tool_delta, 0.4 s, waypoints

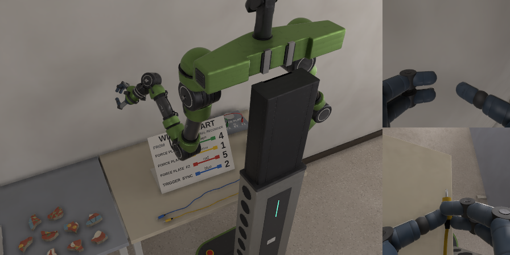R 424 1440 1332, 73 68 4, 44 -43 -79, 0, tips 0 -8 128, 12 2 127, -12 11 131. L -398 1055 1505, -77 35 53, -22 63 -74, 22, tips 0 20 129, 12 -19 131, -12 -19 130. Base. Camera 1487, -2 65 76, 100 3 0

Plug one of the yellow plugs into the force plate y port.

R550475484508506523500t500507496i500499500m500489494 L500500500500500500499t500501500i500500500m500499500 B500500500
